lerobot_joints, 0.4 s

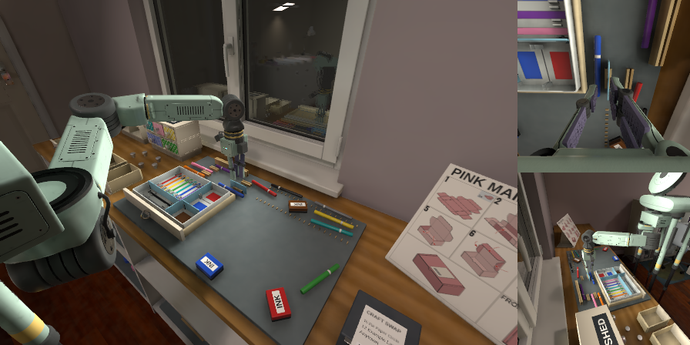R joints -62 106 93 97 74 86 -125, 734 111 94, -1 -1 -100, 100 0 -1, 20. Torso joints 584. Base. Camera 207 -396 563, 67 51 -54, 61 -79 0
{"j1.pos": -61.8, "j2.pos": 105.7, "j3.pos": 92.6, "j4.pos": 97.3, "j5.pos": 73.9, "j6.pos": 85.8, "j7.pos": -124.6, "grip.pos": 17, "t1.pos": 584.4, "forward.pos": 0.0, "left.pos": 0.0, "turn_left.pos": 0.0}

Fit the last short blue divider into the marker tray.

{"j1.pos": -60.6, "j2.pos": 105.4, "j3.pos": 92.8, "j4.pos": 95.7, "j5.pos": 74.6, "j6.pos": 85.7, "j7.pos": -124.2, "grip.pos": 17, "t1.pos": 584.6, "forward.pos": -0.1, "left.pos": 0.0, "turn_left.pos": 0.0}
